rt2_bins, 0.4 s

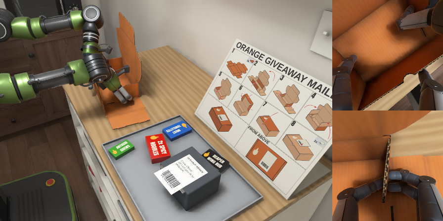R 565 -116 5, 50 -3 -87, -3 -100 1, 0, tips 0 -9 128, 12 9 130, -12 6 124. L 492 15 48, 8 -17 -98, -67 -74 7, 126, tips 0 75 146, 12 -74 147, -12 -91 139. Base. Camera 330 -965 624, 34 71 -62, 90 -43 1

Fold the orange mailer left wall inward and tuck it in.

0 128 128 128 128 128 128 255 128 128 128 128 128 128 128 128 128 133 129 164 113 148 160 0 128 128 128 128 128 128 128 137 134 128 128 128
